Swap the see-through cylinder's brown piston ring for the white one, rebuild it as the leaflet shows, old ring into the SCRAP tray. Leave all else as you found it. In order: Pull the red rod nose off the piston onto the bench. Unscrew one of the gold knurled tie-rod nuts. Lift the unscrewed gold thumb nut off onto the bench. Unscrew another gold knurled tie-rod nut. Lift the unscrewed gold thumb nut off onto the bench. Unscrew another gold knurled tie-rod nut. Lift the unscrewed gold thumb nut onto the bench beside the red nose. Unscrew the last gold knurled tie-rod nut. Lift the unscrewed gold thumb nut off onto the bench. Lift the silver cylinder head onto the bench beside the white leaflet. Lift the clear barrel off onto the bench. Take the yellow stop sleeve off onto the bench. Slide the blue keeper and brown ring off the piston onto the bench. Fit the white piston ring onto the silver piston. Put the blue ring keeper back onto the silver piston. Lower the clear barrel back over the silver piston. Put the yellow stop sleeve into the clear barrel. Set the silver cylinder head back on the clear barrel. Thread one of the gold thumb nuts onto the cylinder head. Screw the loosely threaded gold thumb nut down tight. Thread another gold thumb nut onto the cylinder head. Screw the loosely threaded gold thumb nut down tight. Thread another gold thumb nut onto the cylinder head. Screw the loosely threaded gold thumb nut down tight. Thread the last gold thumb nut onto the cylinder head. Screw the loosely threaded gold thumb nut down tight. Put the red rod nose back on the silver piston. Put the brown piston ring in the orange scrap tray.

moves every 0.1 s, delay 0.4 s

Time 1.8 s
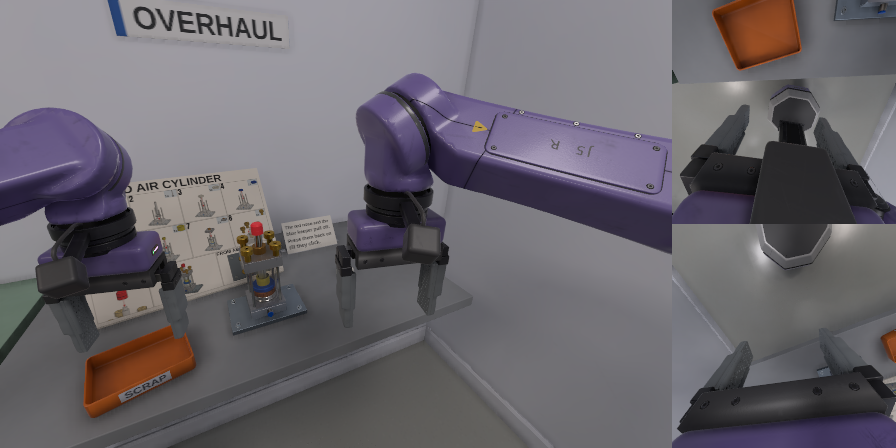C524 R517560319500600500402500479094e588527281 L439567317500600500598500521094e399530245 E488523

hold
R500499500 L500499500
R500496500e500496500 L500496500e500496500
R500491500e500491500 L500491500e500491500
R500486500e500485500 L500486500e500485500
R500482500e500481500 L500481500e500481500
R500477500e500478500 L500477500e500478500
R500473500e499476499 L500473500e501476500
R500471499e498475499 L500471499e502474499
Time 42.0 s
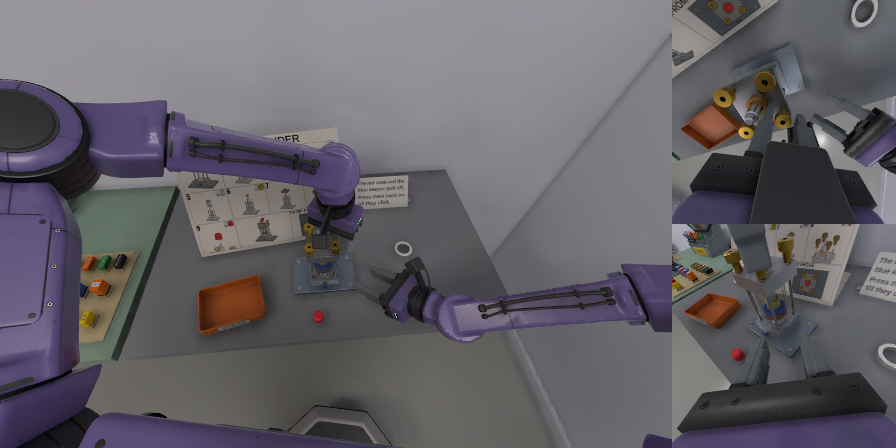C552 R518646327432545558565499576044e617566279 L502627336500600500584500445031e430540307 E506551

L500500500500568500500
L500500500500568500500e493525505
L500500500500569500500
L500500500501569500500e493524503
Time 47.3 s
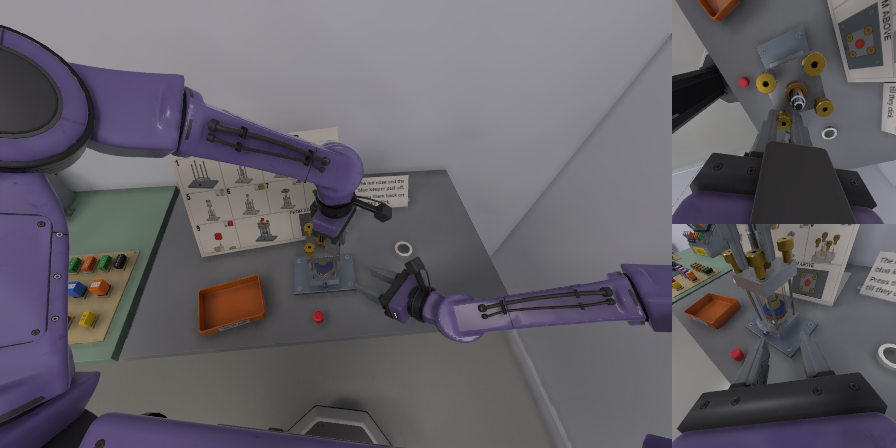C552 R518646327432545558565499576044e617566278 L501627336500600500536500593022e443525298 E506551

L500499499500500500500
hold
hold
hold
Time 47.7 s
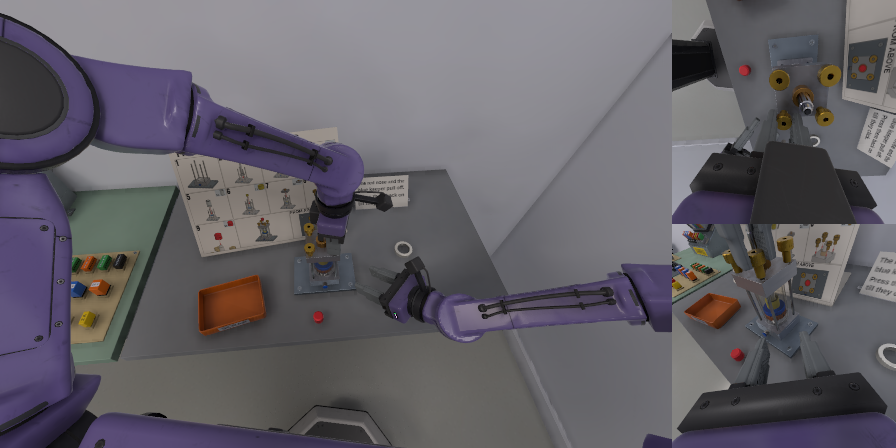C552 R518646326432545558565499576044e617566278 L501627336500600500518500598022e445524296 E506551

L500500499500500500510
L500500499500499500508
L500500499
hold
L500500500500508500500
L500500500500531500500
L500500500500553500500e479516514
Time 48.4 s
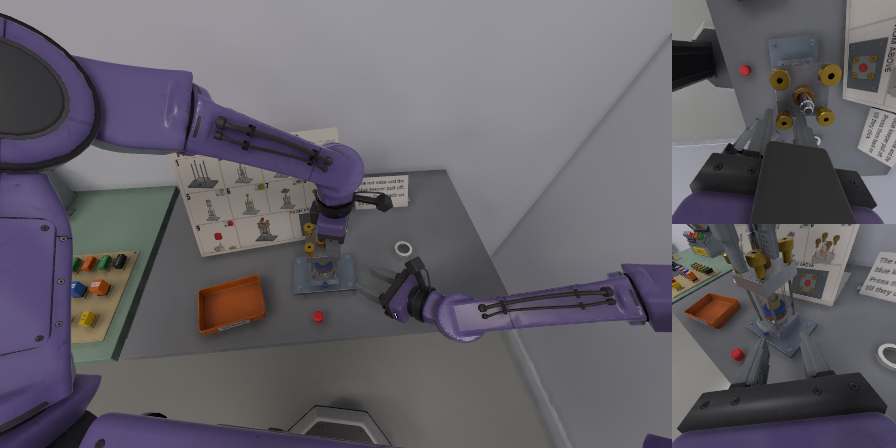C552 R518646327432545558565499576044e617566279 L501627336500600500519500598032e445524296 E506551

L500500500500564500500
L499500500500566500500e475524517
L499500500500567500500
L500500500500567500500e479525514
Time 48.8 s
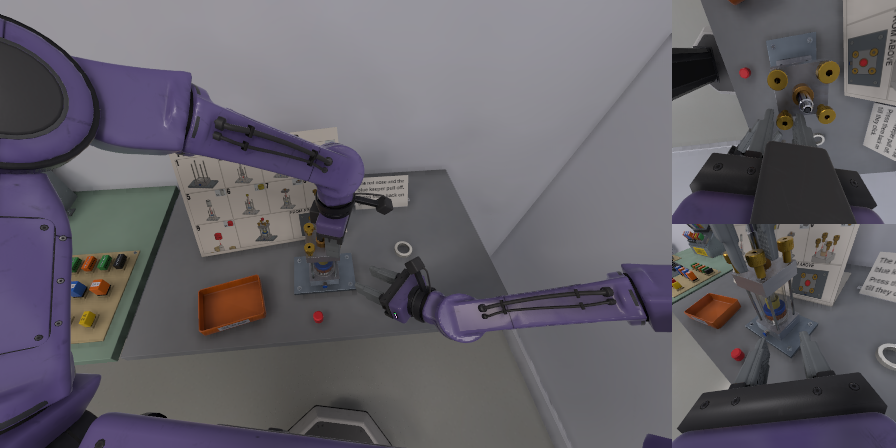C552 R518646327432545558565499576044e616566279 L501627336500600500532500595030e444524297 E506551

L500500500500567500500
L500500500500567500500e484525511
L500500500500567500500
L500500500500566500500e488525509
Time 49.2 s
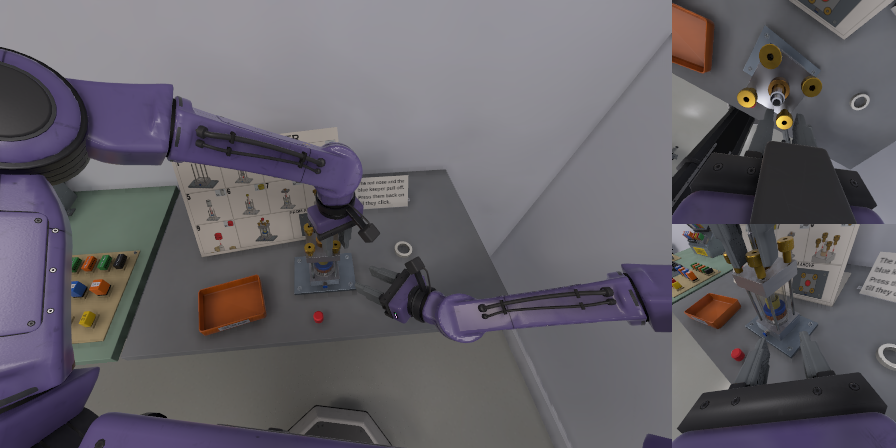C552 R518646327432545558565499576044e617566279 L502627335500600500592500538030e435533303 E506551

L500500500500566500500
L500500500500567500500e491526508
L500500500500567500500
L500501500500567500500e492525506
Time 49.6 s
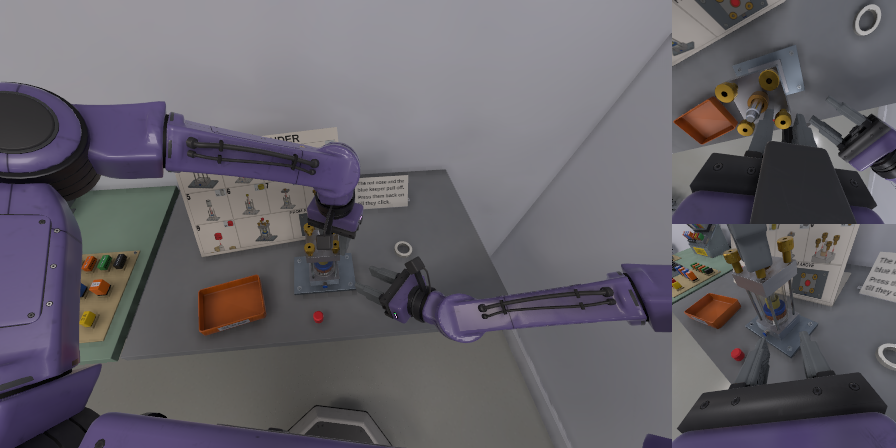C552 R518646327432545558565499576044e616566279 L502627336500600500588500453030e428541307 E506551

L500500500500566500500
L500500500500567500500e494523504
L500500500500567500500
L500501500500567500500e495523503
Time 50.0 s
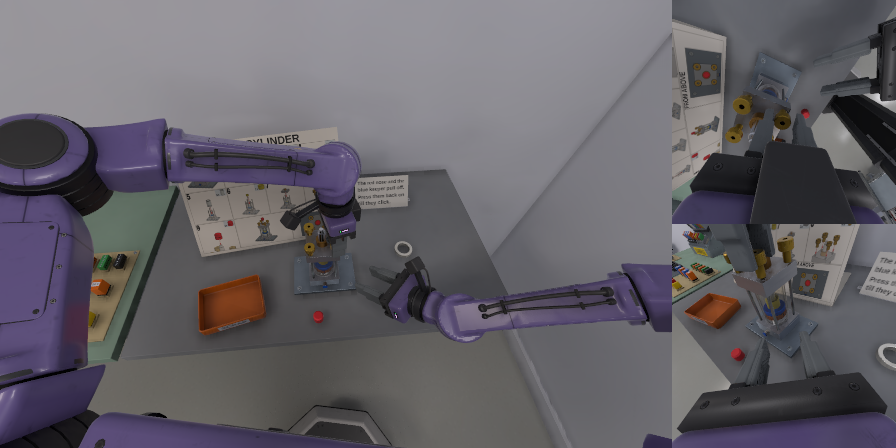C552 R518646327432545558565499576044e617566279 L502627336500600500520500402030e424551310 E506551

L500500500500566500500
L500500500500567499500e497521502
L500500500500567499500e496522501
L500500499500567499500
